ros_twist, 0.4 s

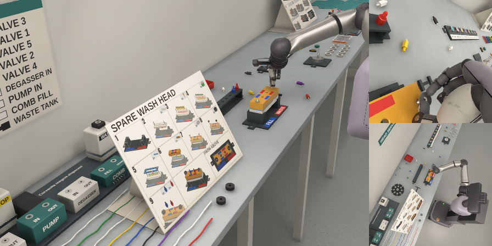R 475 -333 95, 1 0 -100, 43 -90 0, 5, tips 14 25 91, 15 49 92, 6 36 61, -9 34 54. Base. Camera -52 1092 711, 49 -75 -45, -85 -53 -5

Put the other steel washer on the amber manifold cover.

twist: {linear: {x: 0.001, y: 0.000, z: -0.007}, angular: {x: 0.00, y: 0.00, z: 0.00}}
gripper: {position: 0.003}
thumb: {thumb_x: 0.000, thumb_y: 0.000, thumb_z: 0.000}
index: {index_x: 0.000, index_y: 0.000, index_z: 0.000}
middle: {middle_x: 0.000, middle_y: 0.000, middle_z: 0.000}
ring: {ring_x: 0.000, ring_y: 0.000, ring_z: 0.000}
cmd_vel: {linear: {x: 0.000, y: 0.000}, angular: {z: 0.000}}
